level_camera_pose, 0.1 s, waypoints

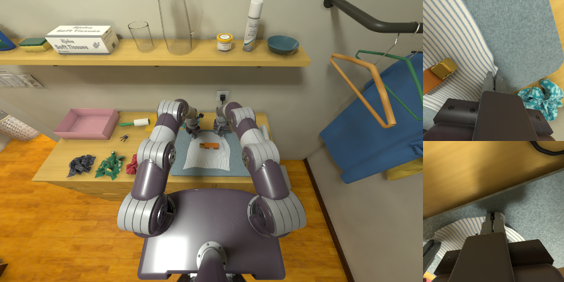R 63 797 569, 0 100 1, 98 0 -18, 7. L -115 797 549, 0 100 0, -68 0 74, 7. Base. Head 0 57. Camera 1723, 0 84 54, 100 0 0
R516699392500600501598500482007 L471699387500600500432500574007 B500500500 E500500

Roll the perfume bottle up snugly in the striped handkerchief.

R516701392501600501599500484008 L471700387501600500433501575008 B500499500 E500499
